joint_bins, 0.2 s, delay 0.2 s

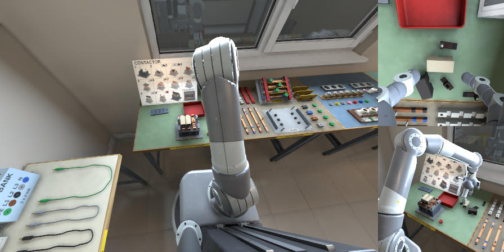R joints -21 36 -39 91 5 72 -47, 646 -65 92, 0 1 -100, 100 5 0, 72, tips 0 -48 175, 30 122 159, 0 47 178, -30 125 156. Torso joints 645. Base. Head -3 56. Camera 12 152 702, 56 -3 -83, -6 -100 0

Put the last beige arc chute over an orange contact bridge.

128 128 128 128 128 128 128 121 128 128 128 128 128 128 128 128 128 128 128 128 128 128 128 128 128 128
